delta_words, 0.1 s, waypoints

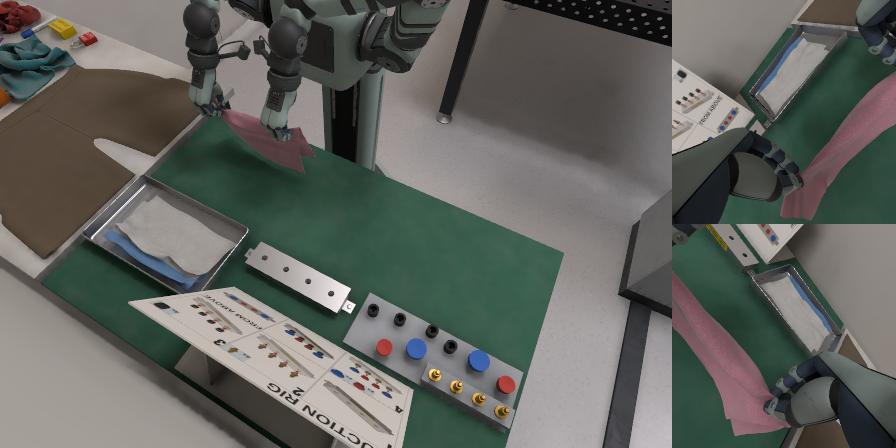R -282 661 726, 15 95 26, -48 31 -83, 0, tips 13 30 105, 17 43 103, 4 42 101, -9 41 98. L -123 632 632, 14 96 26, 47 -29 83, 0, tips 13 -32 105, 18 -43 103, 4 -41 102, -9 -40 98. Base. Camera 802, -1 85 52, 100 1 0

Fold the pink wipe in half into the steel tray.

R left 1 up 1 near 1 tipnear 1t500504499i500497499m500498499r500500500 L near 1 tipnear 1 open 1t500495499i500503499m500501500r500500500 B500500500
